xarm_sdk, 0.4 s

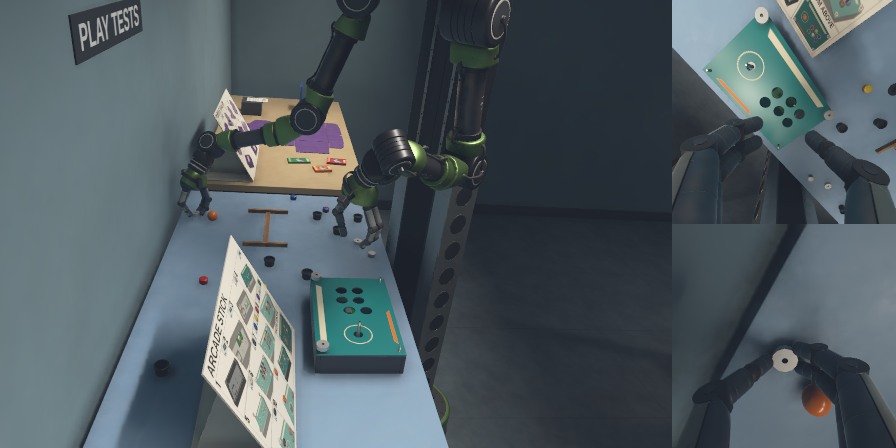R 483 -491 18, 0 0 -100, -98 -18 0, 20, tips 0 -20 145, 12 17 147, -12 18 147. L 333 219 254, 0 0 -100, 34 -94 0, 45, tips 0 32 145, 12 -31 147, -12 -31 147. Base. Camera 964 1055 820, -50 -73 -46, -85 53 8
right.set_servo_cartesian([482.8, -490.9, 18.4, 179.9, 0.3, -79.6])
right.set_gripper_position(137)
right.move_thumb(0.0, -19.8, 145.3)
right.move_index(11.5, 17.2, 146.7)
right.move_middle(-11.5, 18.0, 146.7)
left.set_servo_cartesian([333.0, 219.1, 253.6, -180.0, 0.0, 20.1])
left.set_gripper_position(306)
left.move_thumb(0.0, 31.7, 145.4)
left.move_index(11.5, -30.9, 146.7)
left.move_middle(-11.5, -30.8, 146.6)
base.move(0.0, 0.0, 0.0)

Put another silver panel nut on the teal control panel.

right.set_servo_cartesian([482.9, -490.8, 20.4, 179.9, 0.3, -79.6])
right.set_gripper_position(21)
right.move_thumb(0.0, -10.8, 142.3)
right.move_index(11.5, 12.2, 144.7)
right.move_middle(-11.5, 11.4, 144.0)
left.set_servo_cartesian([333.2, 219.1, 253.5, -180.0, 0.1, 20.1])
left.set_gripper_position(309)
left.move_thumb(0.0, 31.3, 145.3)
left.move_index(11.5, -30.5, 146.7)
left.move_middle(-11.5, -31.1, 146.6)
base.move(0.0, 0.1, 0.0)
